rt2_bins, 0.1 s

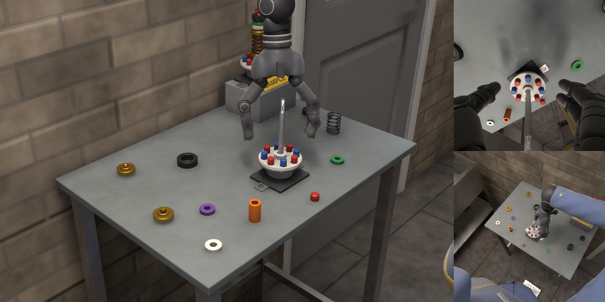R 593 23 103, -17 13 -98, -71 -71 3, 112, tips 0 -68 177, 15 66 178, -15 66 178. Camera -57 929 686, 58 -65 -50, -75 -66 -1

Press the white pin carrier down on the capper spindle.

0 125 131 124 137 131 127 67 128 128 128 128 128 128 128 128 128
